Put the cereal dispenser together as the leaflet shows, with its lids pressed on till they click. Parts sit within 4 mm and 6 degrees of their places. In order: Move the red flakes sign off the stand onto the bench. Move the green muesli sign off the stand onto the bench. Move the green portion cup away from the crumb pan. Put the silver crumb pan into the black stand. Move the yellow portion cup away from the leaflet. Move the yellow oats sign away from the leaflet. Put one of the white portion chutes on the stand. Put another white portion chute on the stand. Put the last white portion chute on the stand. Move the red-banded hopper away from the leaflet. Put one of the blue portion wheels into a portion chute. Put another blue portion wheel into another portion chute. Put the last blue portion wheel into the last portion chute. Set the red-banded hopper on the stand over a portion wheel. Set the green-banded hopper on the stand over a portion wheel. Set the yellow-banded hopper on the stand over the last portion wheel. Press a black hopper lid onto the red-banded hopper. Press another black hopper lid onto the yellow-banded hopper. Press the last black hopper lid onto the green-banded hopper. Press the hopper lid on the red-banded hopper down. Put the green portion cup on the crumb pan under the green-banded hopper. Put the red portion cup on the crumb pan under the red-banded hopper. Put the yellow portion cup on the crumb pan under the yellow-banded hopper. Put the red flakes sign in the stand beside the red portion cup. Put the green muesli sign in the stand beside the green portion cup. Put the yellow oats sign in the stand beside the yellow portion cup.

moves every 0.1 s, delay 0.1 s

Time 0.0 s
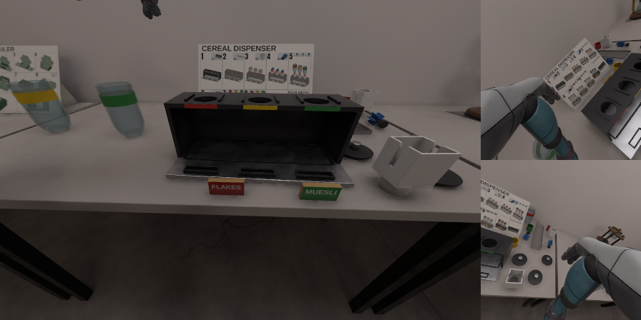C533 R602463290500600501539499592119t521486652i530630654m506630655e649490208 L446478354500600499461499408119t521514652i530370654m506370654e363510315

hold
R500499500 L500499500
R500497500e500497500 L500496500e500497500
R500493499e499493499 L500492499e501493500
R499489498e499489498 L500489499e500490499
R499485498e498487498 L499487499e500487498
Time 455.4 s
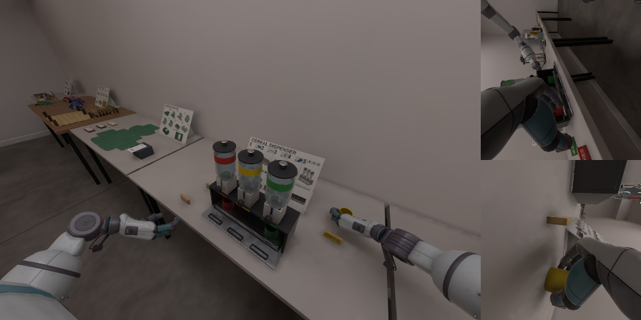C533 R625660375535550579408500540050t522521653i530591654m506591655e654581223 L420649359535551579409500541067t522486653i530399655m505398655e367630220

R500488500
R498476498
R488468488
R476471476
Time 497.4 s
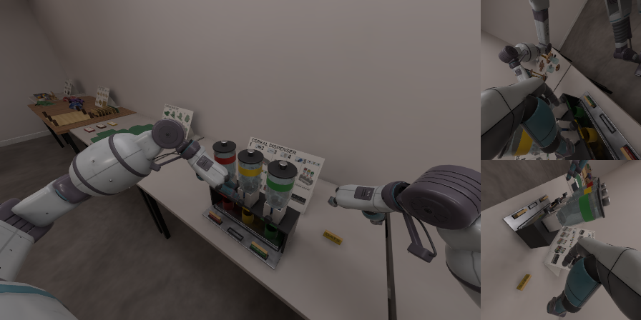C533 R588603335545583533427513568058t522504654i521612655m509554593e641607223 L485596355528590534421501562060t521497653i521388655m509446592e360586309

R500550518501497507500 L483468521
R511548518500498508500 L488477517
R521544519499499509500 L491483512
R529540518498500509500 L495492506
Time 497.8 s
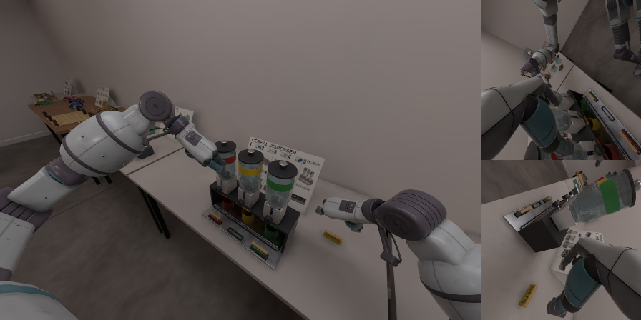C533 R587623342536586535424506564059t522504654i521612655m509554593e637615217 L477582364528590534421501562060t521497653i521388655m509446592e361581312

R531538516498501507500 L499497502
R526536513499501504500
R517533508 L500500500
R508526504
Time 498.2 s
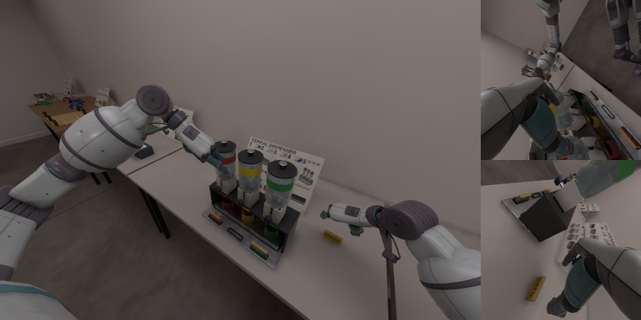C533 R599641350527591532424500565059t522504654i521612655m509554593e635618213 L476580366527590534421501561060t521497653i521388655m509446592e361580313

R503519501
R500510500
R500505499
hold
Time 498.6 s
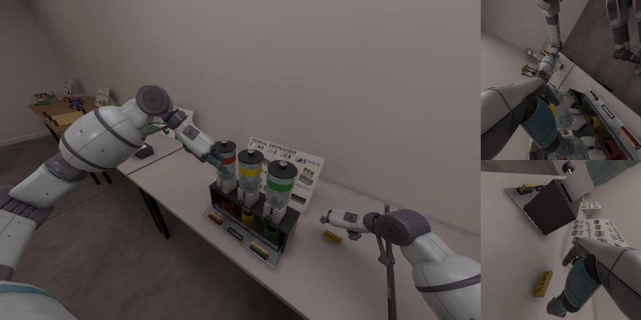C533 R600648350528591532424500565059t522504654i521612655m509554593e634620212 L476580366527590534421501561060t521497653i521388655m509446592e361580313

hold
hold
R501507500
R502516500
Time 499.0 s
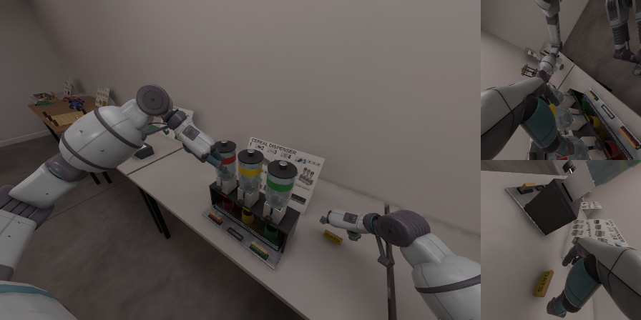C533 R600649350528590532424500565059t522504654i521612655m509554593e634620211 L476580366527590534421501561060t521497653i521388655m509446592e361580313

R502523500500499500500
R501524500
R500521500
R500516499
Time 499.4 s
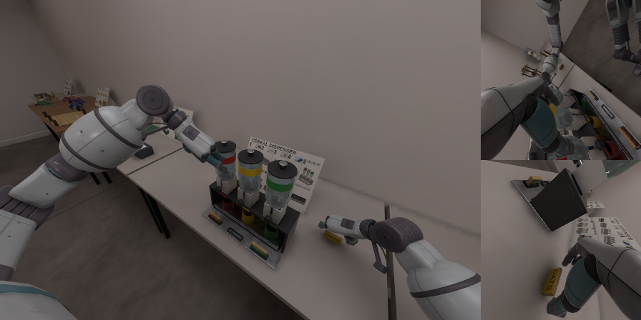C533 R601658350527591532423500564059t522504654i521612655m509554593e633622210 L476580366527590534421501561060t521497653i521388655m509446592e361580313

R500507500
hold
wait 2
Rt499502500i500496500
Rt499504500i500495500
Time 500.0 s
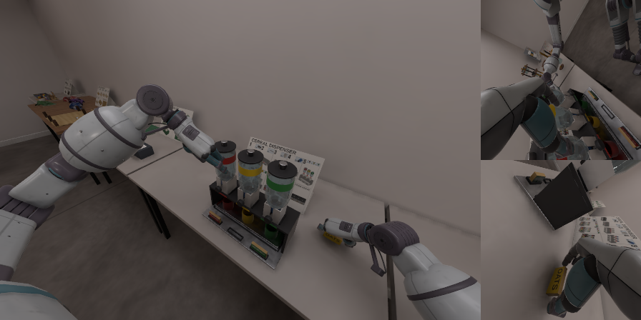C533 R601661350527590533423500564058t522504654i521611655m509554593e632623209 L476580366527590534421501561060t521497653i521388655m509446592e361580313

Rt500504500i500495500
Rt500503500i500495500
Rt500503500i500495500
Rt500503500i500495500
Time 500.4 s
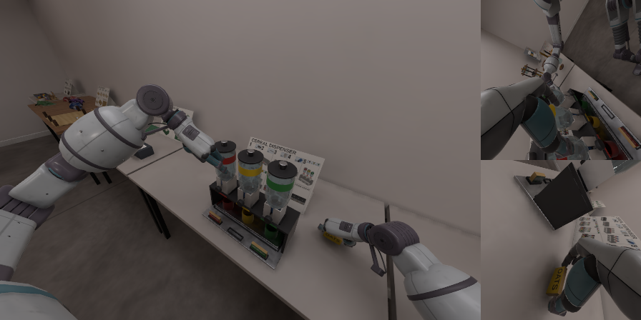C533 R601661350527590533423500564051t521508654i521605655m509554593e632623209 L476580366527590534421501561060t521497653i521388655m509446592e361580313

Rt500503500i500495500
Rt500503500i500495500
Rt500504500i500495500
Ri500495500
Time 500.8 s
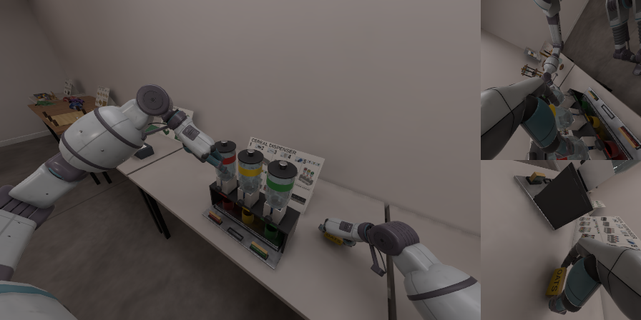C533 R601661350527590533423500564045t521511654i521599655m509554593e632623209 L476580366527590534421501561060t521497653i521388655m509446592e361580313

Rt500502500i500497500
Rt500507500i501492500m500500497
Rt501513499i502487499m500499496
Rt501514499
Rt501516499i502485498m500500496
Rm500500496
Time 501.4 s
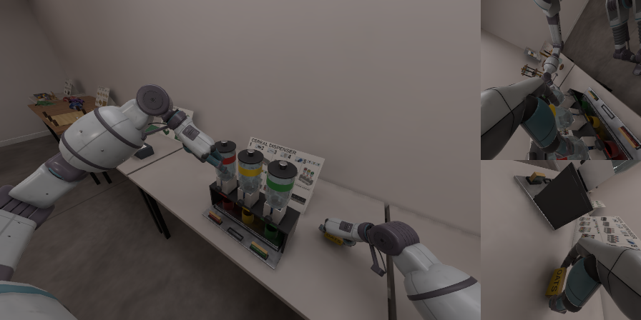C533 R601661350527590533423500564042t522512653i522598655m509553589e632623209 L476580366527590534421501561060t521497653i521388655m509446592e361580313

Rm500500496
Rm500500496
hold
R500494500m500500496
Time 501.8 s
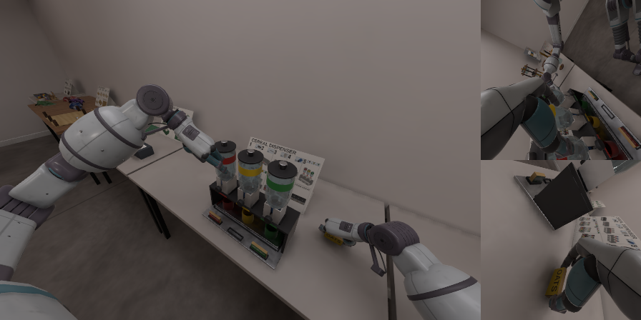C533 R601661350527590533423500564042t522512653i522597655m509554585e632623209 L476580366527590534421501561060t521497653i521388655m509446592e361580313

R500482500
R492472498m500501497
R478469494
R465474488499500502500e495505503
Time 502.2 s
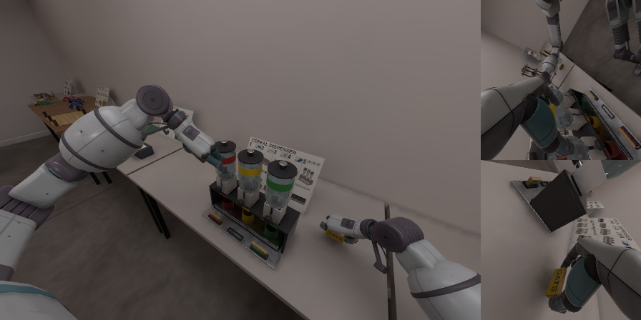C533 R600654350527590533423500564043t522512653i522597655m509554581e633621210 L476580366527590534421501561060t521497653i521388655m509446592e361580313

R457482484498500505500m500501499
R457489480497501510500
R463490477496501515500
R469488474496500518500
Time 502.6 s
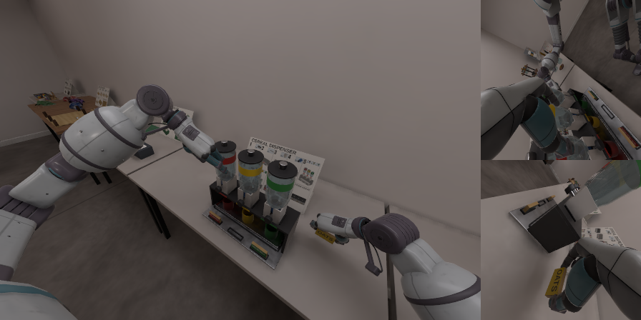C533 R581645342518594530424494565043t522512653i522597655m509555579e631625209 L476580366527590534421501561060t521497653i521388655m509446592e361580313

R472487471496499520500
R472486467496497520500
R471485464497496519500
R469483462499494516500
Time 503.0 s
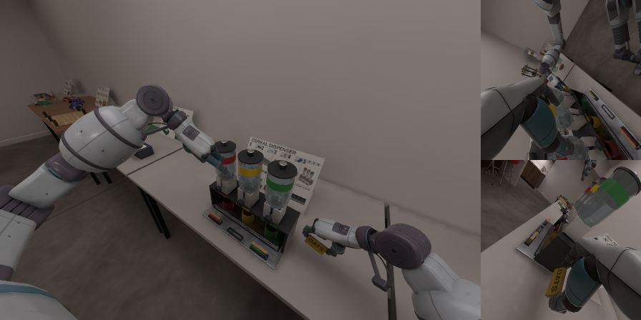C533 R569641331495597525426479564043t521512653i522597655m509555579e630625201 L476580366527590534421501561060t521497653i521388655m509446592e361580313

R467483460502492513500
R465483462505491509500e496503472
R460485465507490504500
R453488473509490499500
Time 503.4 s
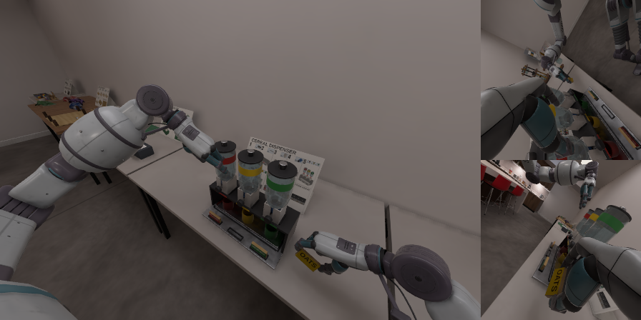C533 R552632313474593527424463554043t521512653i522597655m509555579e629626187 L476580366527590534421501561060t521497653i521388655m509446592e361580313

R448491484511491495500
R445497498512492492500
R446503511512494488500e468529535
R449507522512497486500e460532542
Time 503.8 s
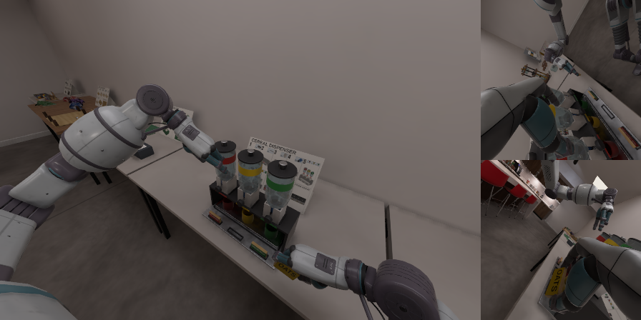C533 R533630308477590538416462540043t521512653i522597655m509555579e624632191 L476580366527590534421501561060t521497653i521388655m509446592e361580314

R453510529512500485500e455531544
R456513534511503485500e449530543
R458514536509507485500e442529540
R459514537507511486500
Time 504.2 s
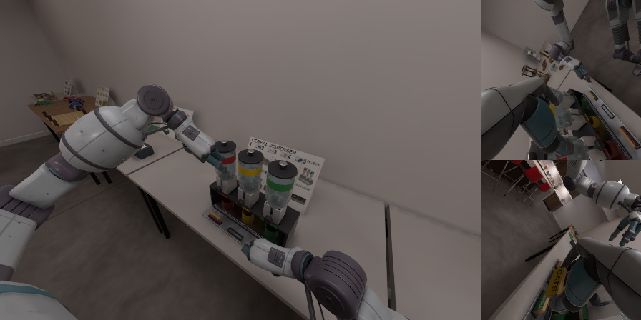C533 R514634320496585552409475534043t521512653i522597655m509555579e605645209 L476580366527590534421501561060t521497653i521388655m509446592e361580313

R460516538506514487500
R461517539505515489500
R463518540503516491500
R471521538502514494500
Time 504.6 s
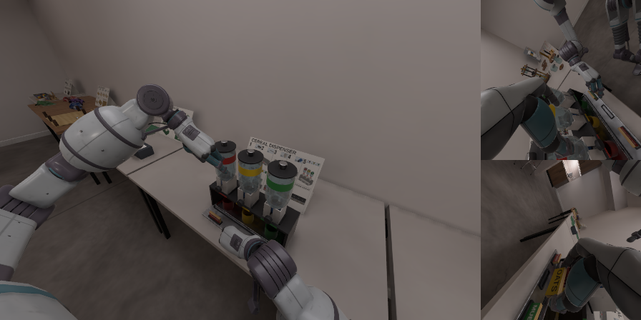C533 R498640336521579557413488549043t521512653i522597655m509555579e577654224 L476580366527590534421501561060t521497653i521388655m509446592e361580313

R485524532501509496500
R498524524501505498500
R506521516
R508515509
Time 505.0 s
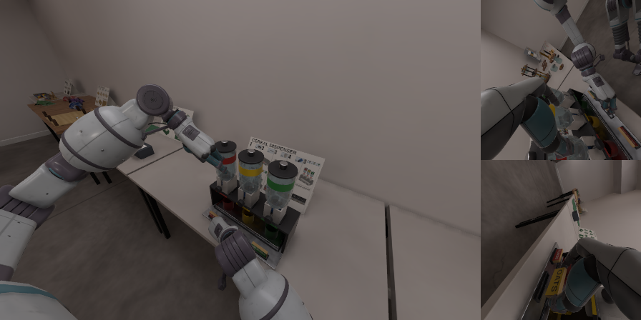C533 R491649350535577554421493561043t521512653i522597655m509555579e562656230 L476580366527590534421501561060t521497653i521388655m509446592e361580313

R505508504
hold
hold
hold
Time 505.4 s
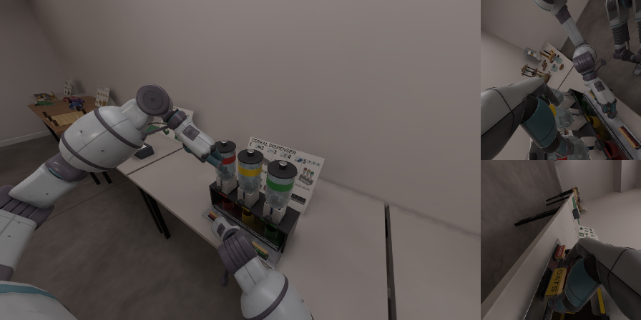C533 R493652352535577554421493561043t521512653i522597655m509555579e563656230 L476580366527590534421501561060t521497653i521388655m509446592e361580313

hold
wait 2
R501503503
R502505505500501499500
R502505504
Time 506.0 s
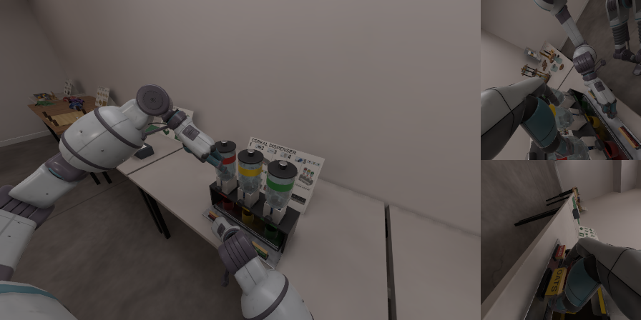C533 R493653353535577554421493561043t521512653i522597655m509555579e563656230 L476580366527590534421501561060t521497653i521388655m509446592e361580313

R500503501
R500503500
R500503500
R500503499
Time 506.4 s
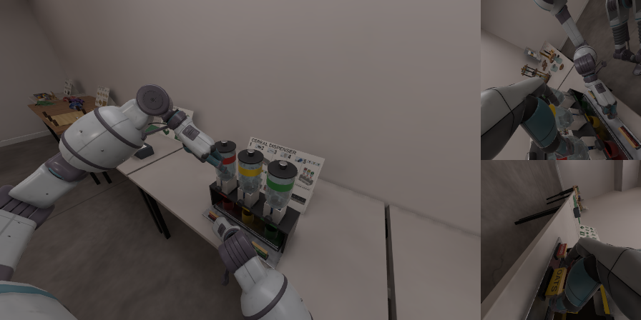C533 R493655354536576554422493562043t521512653i522597655m509555579e563656230 L476580366527590534421501561060t521497653i521388655m509446592e361580313

R500502498
R500501497
R500501497
R500502498
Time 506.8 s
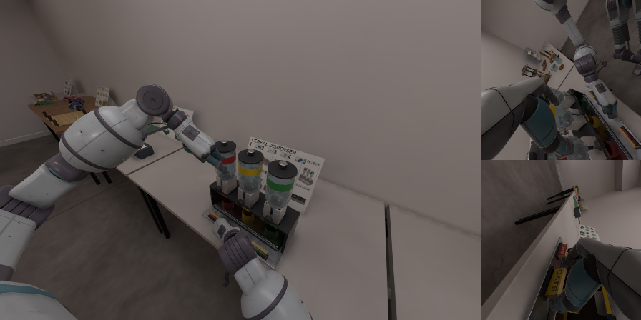C533 R493655353536576554422493562043t521512653i522597655m509555579e563656229 L476580366527590534421501561060t521497653i521388655m509446592e361580313

hold
R501502501496500501500
R502502503492500503500
R503501505490500504500
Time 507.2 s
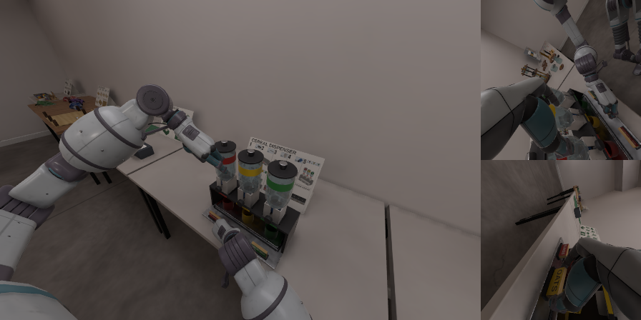C533 R493656353535577553422494562043t521513653i522598655m509555579e563656229 L476580366527590534421501561060t521497653i521388655m509446592e361580313

R503501506489500505500
R502500506488500505500
R502500505489500504500e505491522
R501499504493500503500e508493517
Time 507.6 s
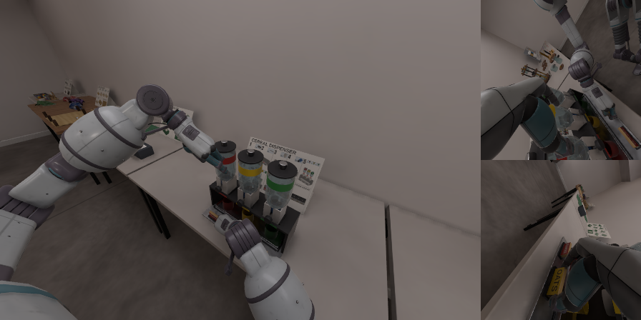C533 R494657354529588538422499562043t521513653i522598655m509555579e562653238 L476580366527590534421501561060t521497653i521388655m509446592e361580313

hold
hold
hold
R500502500
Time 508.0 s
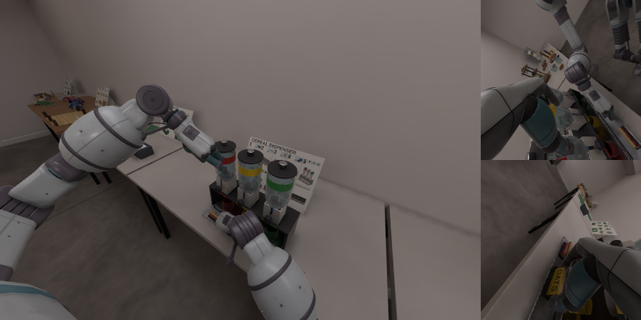C533 R494657355528590534422500562043t521513653i522598655m509555579e563652240 L476580366527590534421501561060t521497653i521388655m509446592e361580313

R500505500500500499500
hold
hold
hold
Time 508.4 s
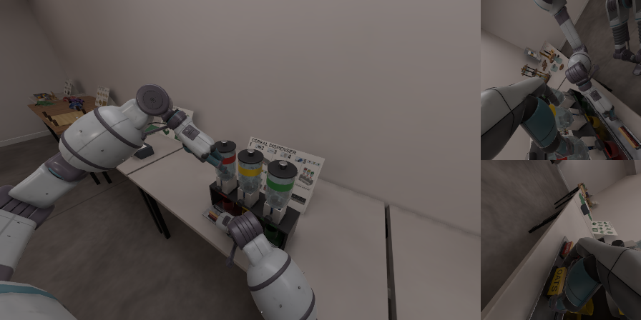C533 R494658355528589535422501562043t521513653i521598655m509555579e563653240 L476580366527590534421501561060t521497653i521388655m509446592e361580313

Rt501511499i501488499
R500501500t500504500i500496500
Rt500499500i500501500
hold
R500501500i500501500
Rt500499500
Rt500497500i500503500
Rt500493500i500509500m500499504
Rt500491500i500512500m500499508
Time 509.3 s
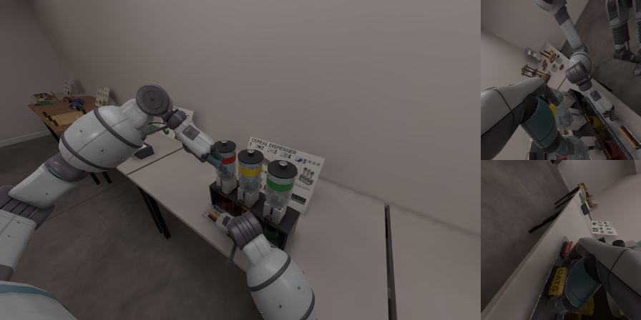C533 R494658355528589534422501562047t521510653i521600655m509555579e563653240 L476580366527590534421501561060t521497653i521388655m509446592e361580313

Ri500510500m500498509
Rt500498500m500500508
Rt500501500m500500506
Rm500501504
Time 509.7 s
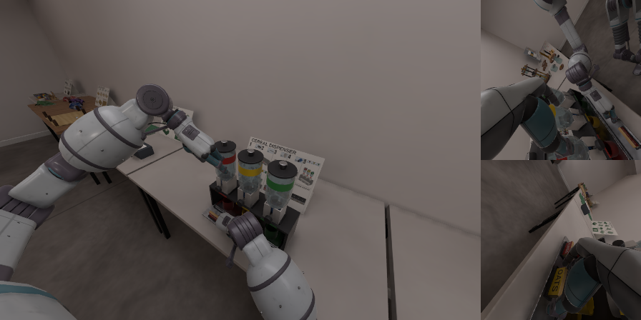C533 R494658355528589534422501562061t521502653i521612655m509554589e563653240 L476580366527590534421501561060t521497653i521388655m509446592e361580313

hold
hold
R500490499
R498480497
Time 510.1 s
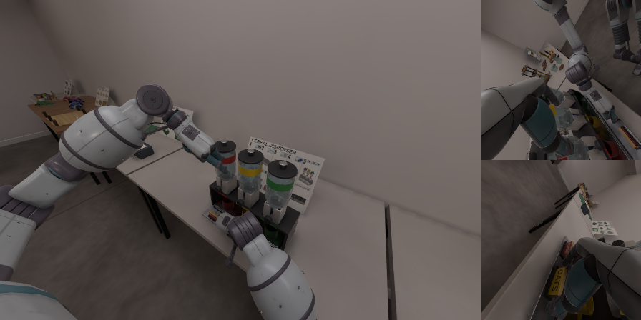C533 R494658355528589534422501562060t521503653i521613655m509554592e563653240 L476580366527590534421501561060t521497653i521388655m509446592e361580313

R492472490
R486471480500499500500
R485471470500496500500
R488474462499492500500
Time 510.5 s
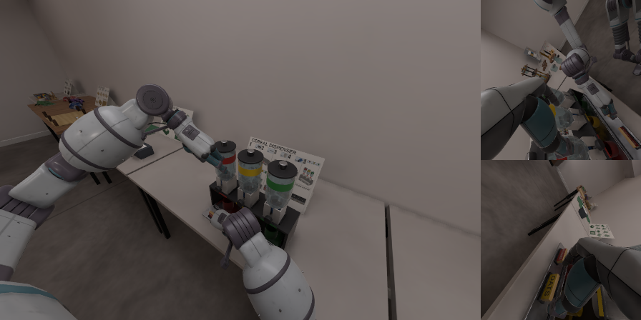C533 R490646349528589535421500561060t521503653i521613655m509554592e561652242 L476580366527590534421501561060t521497653i521388655m509446592e361580313

R495478460499488500500
R500481463499485500500e530494500
R504482465499483500500e543487507
R506482467499483500500e539487505
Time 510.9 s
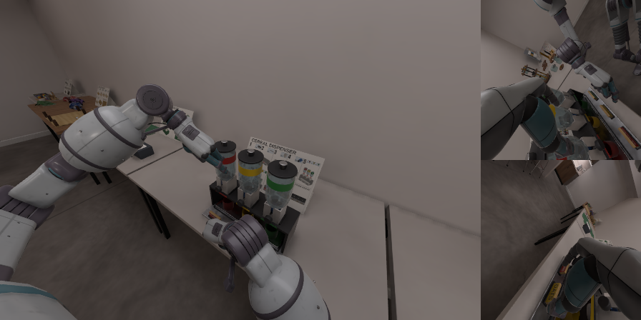C533 R487637333521589540411500545060t521503653i521613655m509554592e567652241 L476580366527590534421501561060t521497653i521388655m509446592e361580313

R506484468499485500500
R504485472499488500500e525490503
R503489477498491500500e522491505
R503492485498494500500
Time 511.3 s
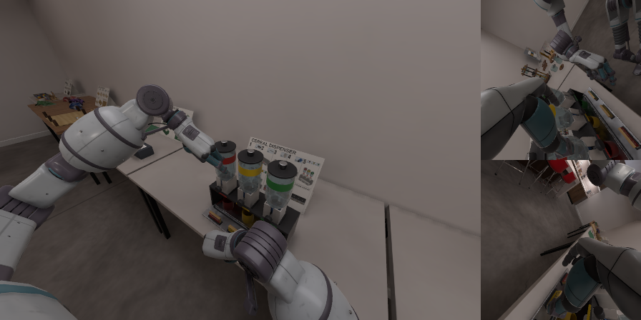C533 R489630320513589544404501526060t521503653i521613655m509554592e581647242 L476580366527590534421501561060t521497653i521388655m509446592e361580313

R502496492
hold
hold
R500500500500500500500
L498500500
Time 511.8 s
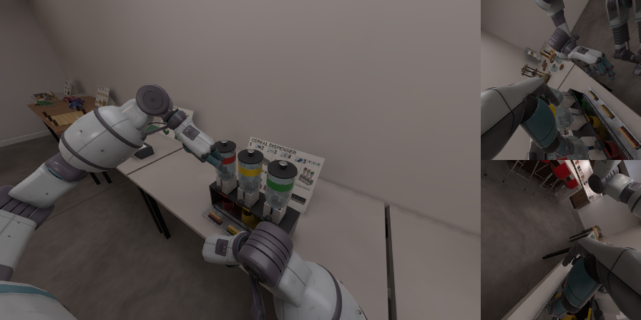C533 R490629317511590543403501523060t521503653i521613655m509554592e584646242 L476580366527590534421501561060t521497653i521388655m509446592e361580313

L489498500
L477496500
L465494499
L457493499
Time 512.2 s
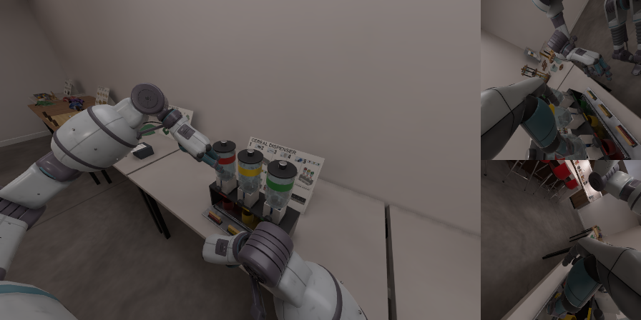C533 R489629317511590543403501523060t521503653i521613655m509554592e584646242 L469579366527590534421501561060t521497653i521388655m509446592e354575307

L457492500e473477471
L461493500e486501478
L469496500e495514486
L477498501
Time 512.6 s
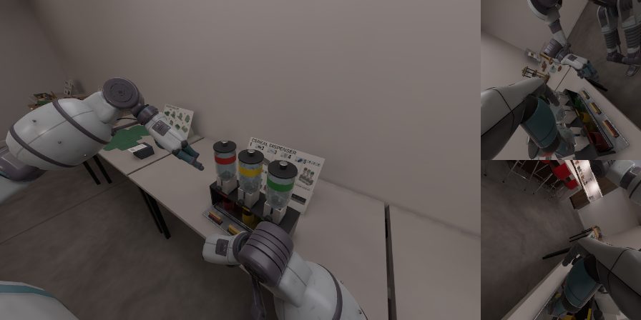C533 R490629317511590543403501523060t521503653i521613655m509554592e585646242 L453576366528590534421501561060t521497653i521388655m509446592e347573298

L487498501
L495499500
hold
L500500500
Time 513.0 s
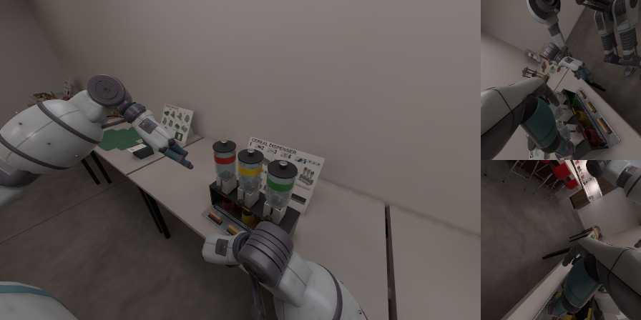C533 R490628317511590543403501523060t521503653i521613655m509554592e584646242 L448575366528590534421501562060t521497653i521388655m509446592e346574296

hold
hold
hold
hold
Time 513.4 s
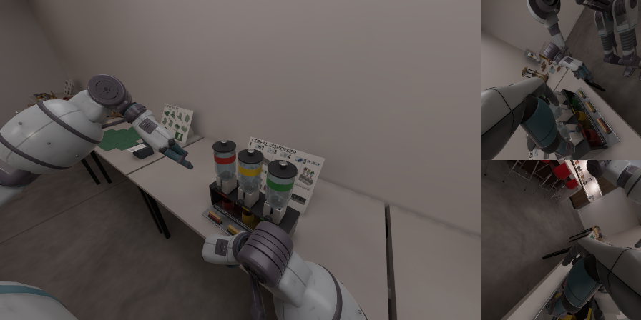C533 R490628317511590543403501523060t521503653i521613655m509554592e584646242 L448575366527590534421501561060t521497653i521388655m509446592e346574296

hold
hold
hold
hold
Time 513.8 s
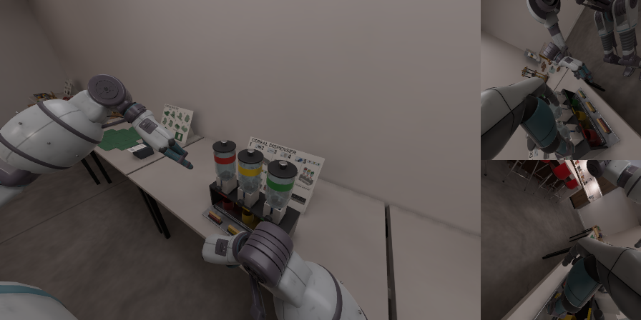C533 R490628317511590543403501523060t521503653i521613655m509554592e584646242 L448575366527590534421501561060t521497653i521388655m509446592e346574296

done
